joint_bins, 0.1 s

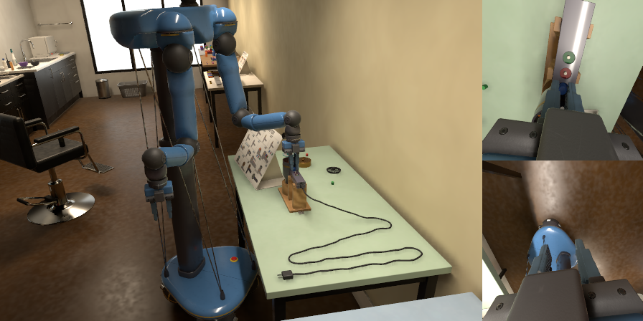R joints 80 -6 117 0 -111 -25, 132 -520 189, 0 0 -100, -82 -58 0, 40. L joints -21 8 98 5 -100 -38, 470 44 173, 7 -12 -99, -86 -50 0, 13. Torso joints 833. Base. Camera 857 -1460 886, -36 84 -40, 93 38 -5

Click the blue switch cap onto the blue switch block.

128 128 128 128 128 128 109 128 128 127 129 128 128 76 128 128 128 128
